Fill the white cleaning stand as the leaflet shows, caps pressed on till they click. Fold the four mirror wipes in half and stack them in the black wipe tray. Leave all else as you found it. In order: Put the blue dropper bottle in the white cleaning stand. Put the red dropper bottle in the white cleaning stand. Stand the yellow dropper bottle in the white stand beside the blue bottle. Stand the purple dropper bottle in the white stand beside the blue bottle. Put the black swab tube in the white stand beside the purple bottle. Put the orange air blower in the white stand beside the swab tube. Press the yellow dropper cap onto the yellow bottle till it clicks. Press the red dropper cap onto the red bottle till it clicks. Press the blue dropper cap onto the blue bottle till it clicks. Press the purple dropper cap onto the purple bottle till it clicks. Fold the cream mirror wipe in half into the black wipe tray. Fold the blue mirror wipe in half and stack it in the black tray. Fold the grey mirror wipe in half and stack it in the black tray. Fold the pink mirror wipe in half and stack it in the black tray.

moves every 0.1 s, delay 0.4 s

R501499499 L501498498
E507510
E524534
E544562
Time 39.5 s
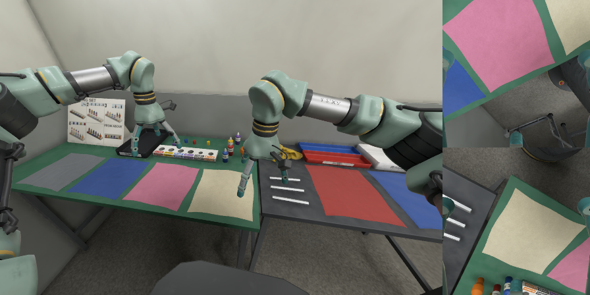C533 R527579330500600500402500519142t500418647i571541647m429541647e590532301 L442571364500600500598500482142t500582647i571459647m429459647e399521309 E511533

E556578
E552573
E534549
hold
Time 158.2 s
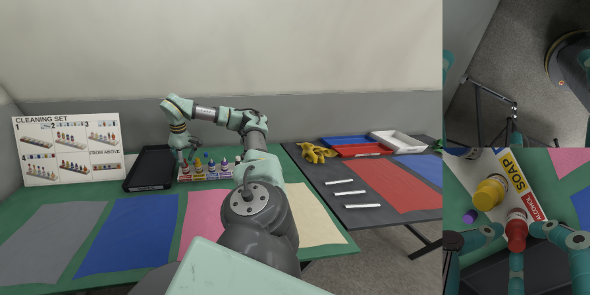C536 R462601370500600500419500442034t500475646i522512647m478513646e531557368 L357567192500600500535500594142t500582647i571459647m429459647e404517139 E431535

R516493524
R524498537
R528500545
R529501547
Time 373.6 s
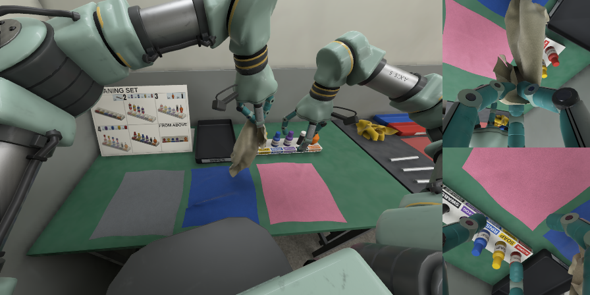C543 R566579347500600505404501473077t500454647i540523647m460523647e622542307 L525555336527594522414514549001t500509646i506495645m492496644e445515299 E483543

hold
hold
hold
hold
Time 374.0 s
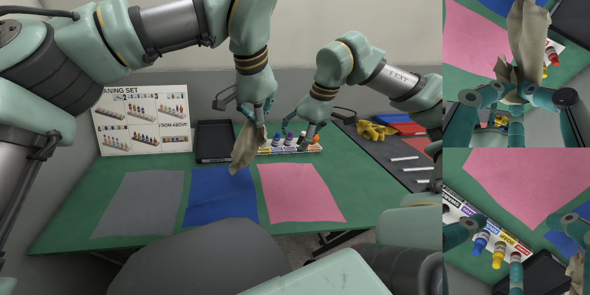C543 R566579347500600505404501473077t500454647i540523647m460523647e622542307 L525555336527594522414514549001t500509646i506495645m492496644e445515299 E483543

hold
hold
hold
hold
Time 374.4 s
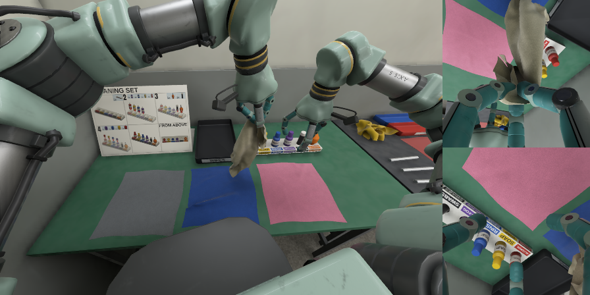C543 R566579347500600505404501473077t500454647i540523647m460523647e622542307 L525555336527594522414514549001t500509646i506495645m492496644e445515299 E483543

hold
hold
hold
hold
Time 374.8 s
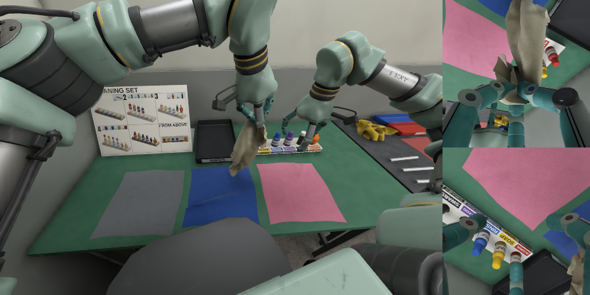C543 R566579347500600505404501473077t500454647i540523647m460523647e622542307 L525555336527594522414514549001t500509646i506495645m492496644e445515299 E483543

hold
hold
hold
hold
hold
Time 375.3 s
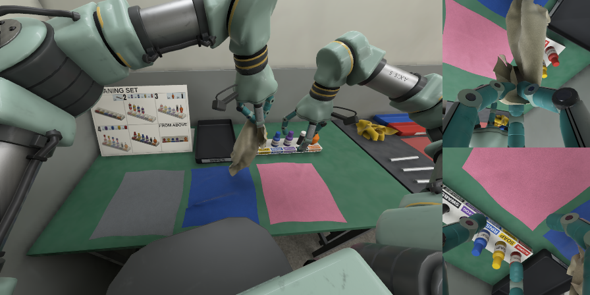C543 R566579347500600505404501473077t500454647i540523647m460523647e622542307 L525555336527594522414514549001t500509646i506495645m492496644e445515299 E483543

hold
hold
hold
hold
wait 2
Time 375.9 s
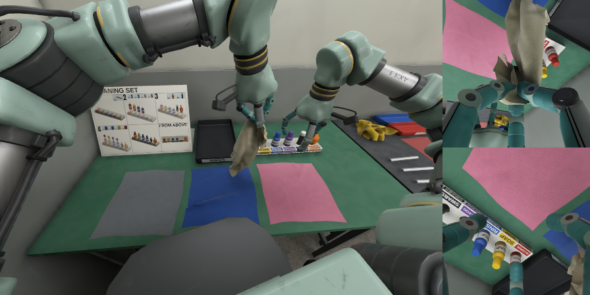C543 R566579347500600505404501473077t500454647i540523647m460523647e622542307 L525555336527594522414514549001t500509646i506495645m492496644e445515299 E483543

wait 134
R498500496 L499502496
R496502494500501500500 L499506493
R494504490499503500500 L499511489499500501500
R493505488499504499500 L499514487
R492506487499504499500 L499517486498500501500
R491507487499504499500 L497519488498501501500
R490507489499504499500 L495519490498502502500
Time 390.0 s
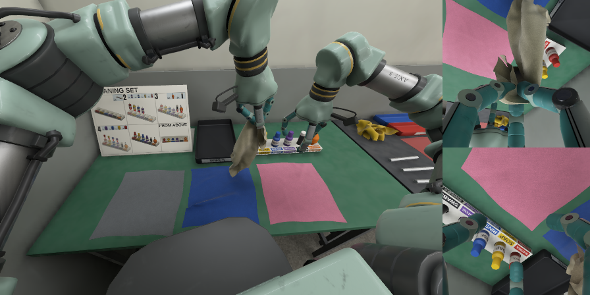C544 R565580346500600505404501473077t500454647i540523647m460523647e622542307 L525557335527594522414514549001t500509646i506495645m492496644e444516300 E483543

R490506492499503499500 L492518493499504503500
R491505493499502499500 L488518495499505503500
R491505494499501499500 L484517495499506503500
R491504494499501499500 L481517495499506503500
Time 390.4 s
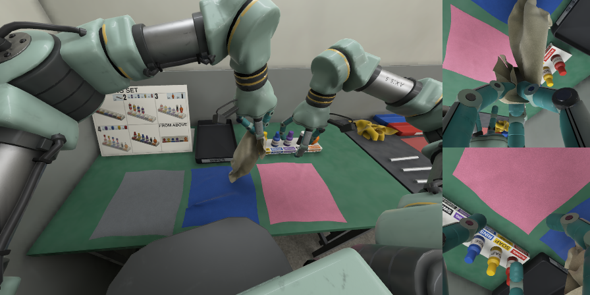C543 R563583342501600504402502478077t500454647i540523647m460523647e621543308 L525563331526595520414514550001t500509646i506495645m492496644e442519301 E483543

R491504495499501499500 L479517495499506503500
R491504495 L477516496499505503500
R492504496500502499500 L476516496499505503500
R492504496 L475516496499505503500
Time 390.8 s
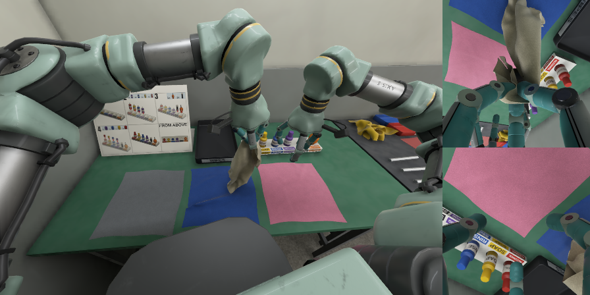C543 R560585339503600503402503481077t500454647i540523647m460523647e619544310 L521570329524596517417511555001t500509646i506495645m492496644e439522302 E483543

R492504496499502499500 L476517496499506503500e481514501
R491504495 L477516496499507503500
R491504495499501499500 L478517497499507503500
R491504494500501499500 L479517497499509504500
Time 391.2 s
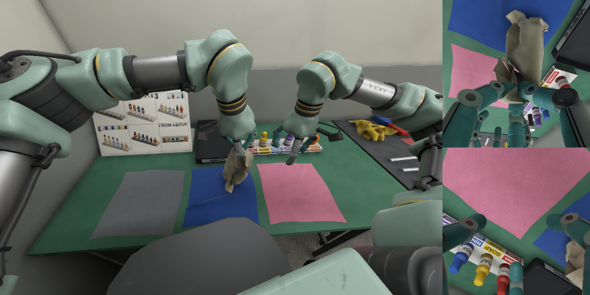C544 R557587338504600502402504482077t500454647i540523647m460523647e618544312 L513577328521597514420509560001t500509646i506495645m492496644e432525302 E483543

R490505494500502499500 L480517497500512504500
R490505494500502499500 L480517496500514504500
R490505495500502499500 L480517497500515504500
R490504495501501498500 L480517497500515505500
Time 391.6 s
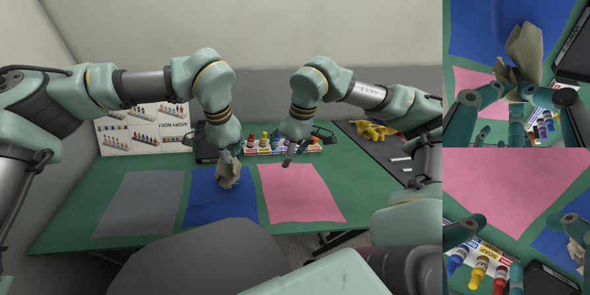C543 R554589337505600501401505484077t500454647i540523647m460523647e616545314 L505583327519598511425507566001t500509646i506495645m492495644e426530302 E483543

R490504494501501498500 L480517497500514505500
R490505494 L480517497501514504500
R490505494500502499500 L480517497501514504500
R489505494500502499500 L481517497500515504500
